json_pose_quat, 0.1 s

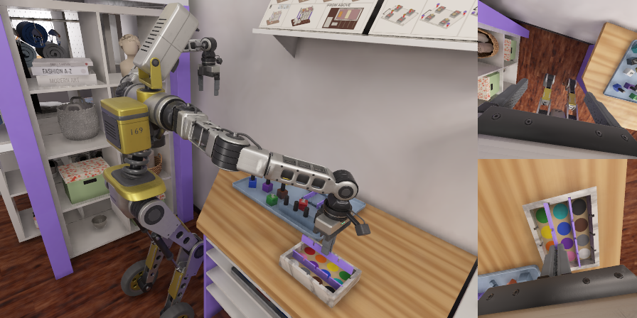R 154 -741 78, 1 0 -100, -100 4 0, 3. L 391 100 335, 0 0 -100, 0 -100 0, 110. Base. Camera -453 -981 628, 64 64 -43, 72 -69 5
{"right": {"position": [0.154, -0.741, 0.078], "rotation": [0.003, -0.691, 0.722, -0.001], "gripper": 0.003}, "left": {"position": [0.391, 0.100, 0.335], "rotation": [0.000, 1.000, 0.000, 0.000], "gripper": 0.110}, "base": [0.000, 0.000, 0.000]}

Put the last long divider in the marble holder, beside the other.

{"right": {"position": [0.153, -0.741, 0.074], "rotation": [0.001, -0.691, 0.723, -0.002], "gripper": 0.000}, "left": {"position": [0.391, 0.101, 0.334]}}
